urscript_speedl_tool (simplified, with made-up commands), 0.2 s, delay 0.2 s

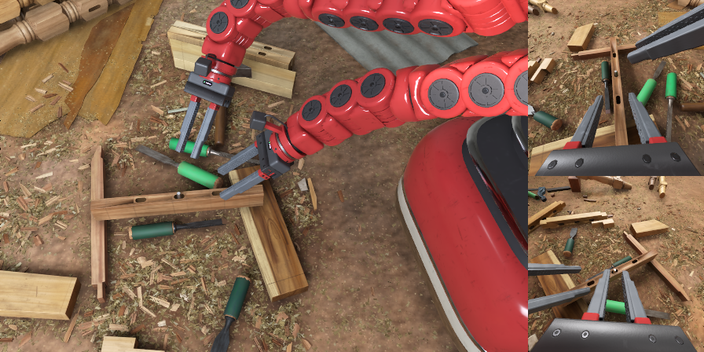R -118 774 610, -33 67 -67, -90 0 44, 21. L -48 823 571, -74 67 -9, -12 0 99, 47. Camera 937, 2 81 58, 100 -3 0

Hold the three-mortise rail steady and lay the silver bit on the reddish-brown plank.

right: speedl(in_tool([0.001, 0.001, 0.000, 0.00, 0.00, 0.00]), a=5)
right: rq_move(188)
left: speedl(in_tool([0.000, 0.002, -0.001, 0.00, 0.00, 0.00]), a=5)
left: rq_move(105)
